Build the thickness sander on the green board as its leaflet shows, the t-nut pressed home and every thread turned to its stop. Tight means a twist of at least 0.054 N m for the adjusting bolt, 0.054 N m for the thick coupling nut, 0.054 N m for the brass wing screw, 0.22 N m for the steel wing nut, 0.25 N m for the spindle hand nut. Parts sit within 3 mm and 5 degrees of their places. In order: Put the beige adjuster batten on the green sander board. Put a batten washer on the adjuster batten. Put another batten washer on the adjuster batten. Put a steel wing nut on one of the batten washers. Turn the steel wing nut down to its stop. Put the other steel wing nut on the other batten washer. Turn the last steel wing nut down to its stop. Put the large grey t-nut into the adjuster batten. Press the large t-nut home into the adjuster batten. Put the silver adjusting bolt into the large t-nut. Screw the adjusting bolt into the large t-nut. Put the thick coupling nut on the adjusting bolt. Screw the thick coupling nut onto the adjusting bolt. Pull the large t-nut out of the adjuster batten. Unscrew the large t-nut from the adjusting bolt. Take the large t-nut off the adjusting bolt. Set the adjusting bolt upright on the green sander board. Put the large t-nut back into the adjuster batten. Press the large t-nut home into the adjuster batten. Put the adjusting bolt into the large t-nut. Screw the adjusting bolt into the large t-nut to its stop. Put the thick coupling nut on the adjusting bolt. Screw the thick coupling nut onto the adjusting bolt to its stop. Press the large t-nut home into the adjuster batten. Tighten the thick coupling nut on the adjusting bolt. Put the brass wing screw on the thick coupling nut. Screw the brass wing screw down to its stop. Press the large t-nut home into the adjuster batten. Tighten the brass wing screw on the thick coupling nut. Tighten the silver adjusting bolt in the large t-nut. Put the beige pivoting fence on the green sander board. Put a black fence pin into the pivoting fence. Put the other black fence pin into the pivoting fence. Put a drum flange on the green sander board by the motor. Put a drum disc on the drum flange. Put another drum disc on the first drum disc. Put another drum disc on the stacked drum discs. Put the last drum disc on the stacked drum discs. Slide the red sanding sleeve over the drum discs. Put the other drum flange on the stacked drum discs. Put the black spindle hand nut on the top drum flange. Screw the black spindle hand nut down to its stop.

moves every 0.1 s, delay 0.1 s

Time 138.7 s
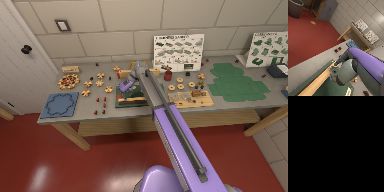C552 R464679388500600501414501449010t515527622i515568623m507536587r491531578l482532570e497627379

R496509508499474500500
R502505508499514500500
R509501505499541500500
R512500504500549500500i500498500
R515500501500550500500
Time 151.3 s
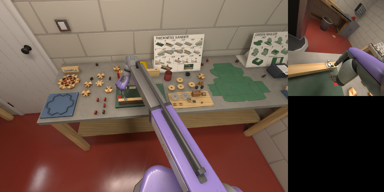C552 R462679393500600500442500419010t515527622i515568623m507536587r491531578l482532570e485627395

Rt500473501i500528497
Rt501470499i501528495
Rt501477498i501519496
Rt500488498
hold
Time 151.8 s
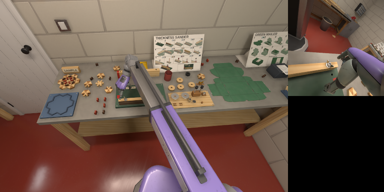C552 R462679393500600500442500419061t515493623i515602619m507536587r491531578l482532570e485627395

hold
hold
B500504500
B500511500
B499520500
B498528500
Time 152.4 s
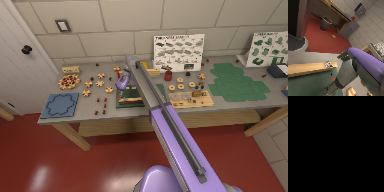C552 R462679394500600500442500419064t515490622i516603619m507536587r491531578l482532570e484627395

B498535500
B498543499
B498549499
B497555500
R501499499 B497560500
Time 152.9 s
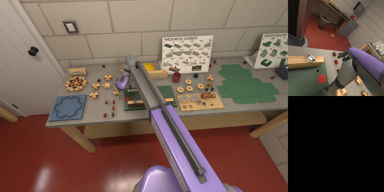C552 R462679394500600500442500419064t515490622i516603619m507536587r491531578l482532570e484627395

B496564499
B496567499
B496569500
B496570500
B496571499
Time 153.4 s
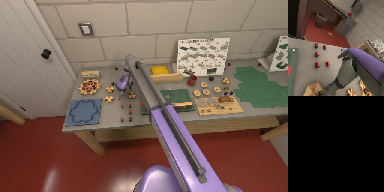C552 R462679394500600500442500419064t515490622i516603619m507536587r491531578l482532570e484627395

B497569499
B497566500
B497563500
B496559500
B497555499
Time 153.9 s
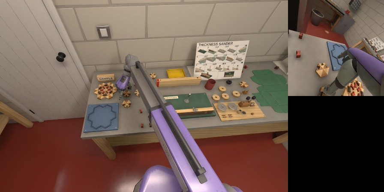C552 R462679393500600500442500419064t515490622i516603619m507536587r491531578l482532570e485627394

B497549499
B498542500
B498535500
B499527500
B499518500
